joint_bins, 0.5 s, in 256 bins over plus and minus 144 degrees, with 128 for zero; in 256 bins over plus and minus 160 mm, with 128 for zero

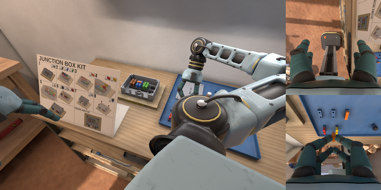R joints 81 137 -90 108 -62 100 -36, 131 -509 125, -6 49 -87, -99 -12 0, 2, tips 18 -8 129, 19 10 131, -19 4 130, -19 -5 130. L joints 115 6 -89 83 -66 96 -12, 409 -53 266, 0 0 -100, 0 -100 0, 112, tips 19 66 131, 19 -66 131, -19 -66 131, -19 66 131. Torso joints 690. Base. Head -59 45. Camera 94 -72 542, 36 -60 -71, -86 -51 0

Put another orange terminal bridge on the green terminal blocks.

125 128 129 128 130 126 127 0 128 128 128 128 128 128 128 128 128 128 128 128 128 128 128 128 128 128 128 255 128 128 128 128 128 128 128 128 128 128 128 128 129 128 128 128 128 128
